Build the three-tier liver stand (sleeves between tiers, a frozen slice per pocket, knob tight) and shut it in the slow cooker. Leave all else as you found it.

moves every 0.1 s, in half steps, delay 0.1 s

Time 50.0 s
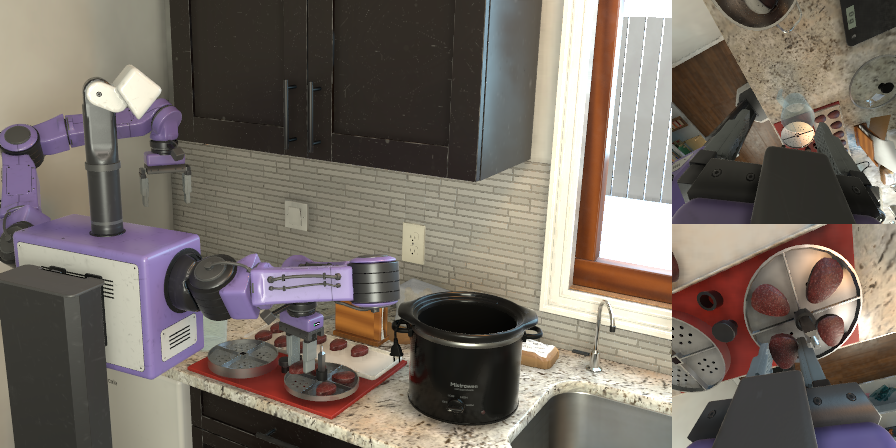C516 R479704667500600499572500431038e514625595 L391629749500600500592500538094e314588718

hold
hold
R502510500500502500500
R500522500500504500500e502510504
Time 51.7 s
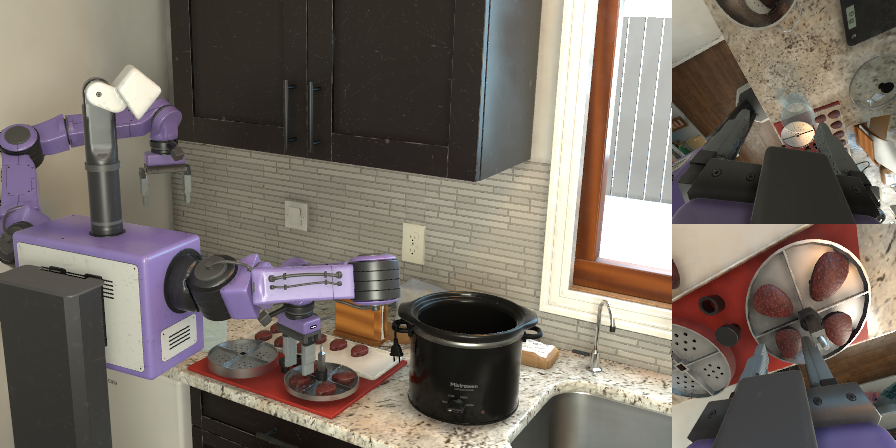C516 R476703669500600501567500426049e514625597 L391629749500600500592500538094e314588718

R410496583498542500500e484450653
R402506589500546500493e470460660
R399510591500548500500e456466658
R396510589502548500500e446474649
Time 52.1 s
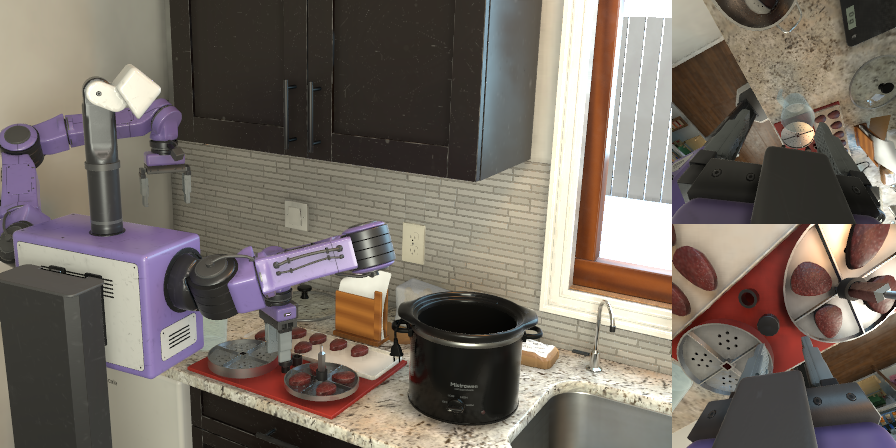C516 R461702684501600499546499411049e511615625 L391629749500600500592500538094e314587718

R400510587502546502500e437480635
R408508581502542502500e438488615
R427508564502532502500e446494587
R446506547502524502500e459498560
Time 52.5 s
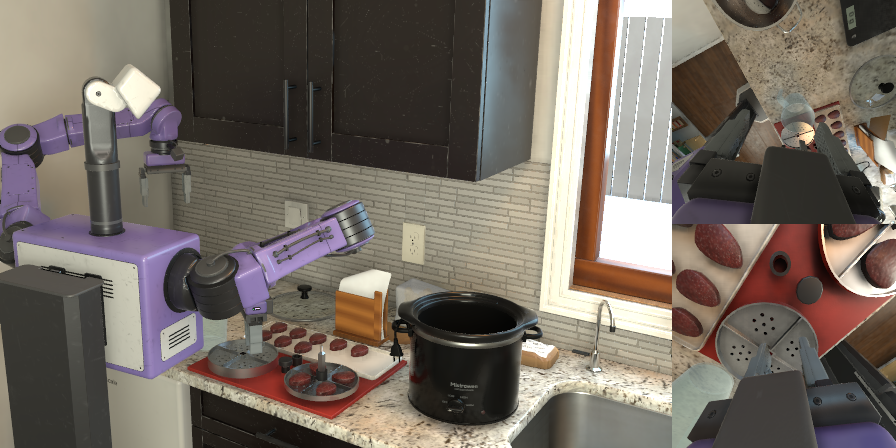C516 R446703697501600499524499403042e501612645 L391629749500600500592500538094e314587718

R469504526e476502533
Re489500515
hold
hold
